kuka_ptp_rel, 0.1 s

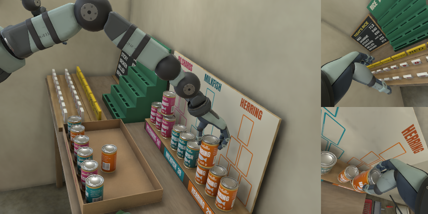R joints 136 38 -41 72 -8 -15 3, 458 -684 221, 0 0 -100, 65 -76 0, 45, tips 13 10 105, 18 67 105, 3 69 105, -10 63 102. L joints 144 29 42 110 48 -2 -15, 540 175 307, 0 0 -100, -100 0 0, 81, tips 13 10 103, 18 -89 104, 3 -89 105, -11 -90 102. Torso joints 779. Base. Camera -260 -990 669, 75 52 -42, 61 -79 11

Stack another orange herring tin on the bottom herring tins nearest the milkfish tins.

R: PTP_REL {A1 -0.27, A2 0.26, A3 0.13, A4 -0.53, A5 -0.06, A6 -0.23, A7 -0.01}
R: GRIP(30.3)
R: SET_thumb({thumb_x -2.0, thumb_y 0.1, thumb_z -0.1})
L: PTP_REL {A1 -0.02, A2 -0.09, A3 0.04, A4 -0.02, A5 0.03, A6 -0.01, A7 0.06}
